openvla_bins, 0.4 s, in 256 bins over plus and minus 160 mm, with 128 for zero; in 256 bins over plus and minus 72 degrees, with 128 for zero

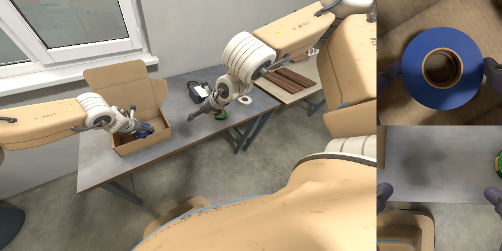R 59 -47 535, -23 21 95, 89 -35 29, 103, tips 0 -60 146, 0 59 147. L -231 22 628, 1 17 99, 100 3 -2, 83, tips 0 54 146, 0 -46 146. Base. Head -27 50. Camera 536, 0 -64 -77

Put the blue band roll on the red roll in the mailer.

128 128 128 128 128 128 208 128 128 128 128 128 128 128 128 128 128 128 128 220 128 138 128 128 113 128 128 128 128 128 128
